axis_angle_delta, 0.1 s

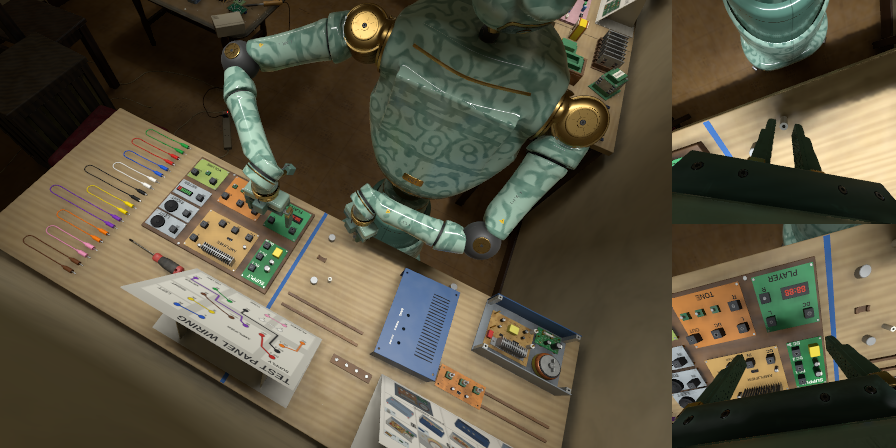R 394 -313 130, 0 1 -100, 0 100 1, 110. L 284 -79 42, -1 0 -100, 55 83 -1, 24. Base. Camera 767 -8 1034, -43 -13 -89, -46 88 10

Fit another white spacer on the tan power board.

right position: 0.0 0.0 0.0
left position: 0.2 0.0 -1.3; rotation: -0.12 -0.99 0.00 0.7
base: 0.0 0.0 0.0
